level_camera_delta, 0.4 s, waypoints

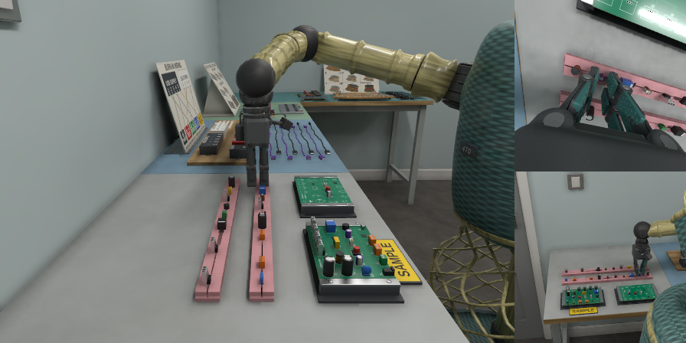R -2 288 806, 1 100 0, -1 0 -100, 17. Camera 327, 0 32 95, 100 1 0

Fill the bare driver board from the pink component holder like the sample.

R500502500500500500483
